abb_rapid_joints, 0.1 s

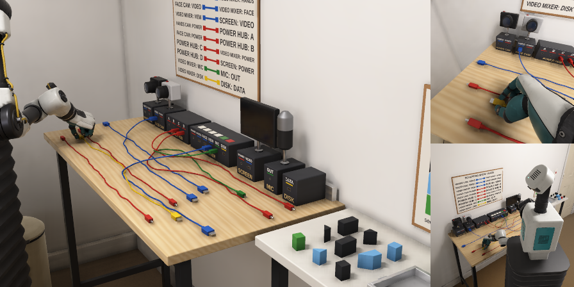R joints -31 11 120 -18 -48 82, 323 -301 18, 41 28 -87, 57 -82 0, 4, tips 15 33 124, 16 60 125, 6 43 71, -10 40 63, -21 39 57. Torso joints 415. Base. Camera -1548 -973 600, 95 10 -31, 9 -100 -3
MoveAbsJ [-31.2,10.8,119.8,-17.7,-48.2,81.6], vmax, fine, tool0;
g_MoveTo 3.8;
Set_thumb [15.3,32.6,123.6];
Set_index [15.8,59.6,124.7];
Set_middle [6.5,43.3,71.3];
Set_ring [-9.9,40.1,63.3];
Set_little [-21.2,38.9,57.2];
Set_torso [414.5];
Set_base [0.0,0.0,0.0];

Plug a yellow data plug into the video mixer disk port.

MoveAbsJ [-31.6,13.3,124.7,-18.0,-54.5,85.7], vmax, fine, tool0;
g_MoveTo 0.0;
Set_thumb [16.2,45.0,120.1];
Set_index [17.7,47.9,120.8];
Set_middle [6.5,43.3,68.3];
Set_ring [-10.0,40.1,61.3];
Set_little [-20.2,38.9,55.6];
